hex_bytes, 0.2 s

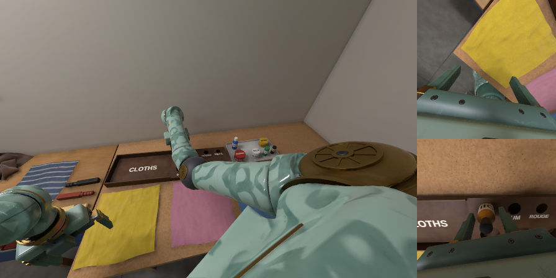R -149 538 493, 0 100 1, 95 0 32, 54. L -340 467 89, 0 100 0, 74 0 67, 110. Base. Head -43 43. Camera 601, 0 68 73, 100 0 0

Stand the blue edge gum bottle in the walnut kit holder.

80A8046BC800800800837800800800800800800000800800800800800
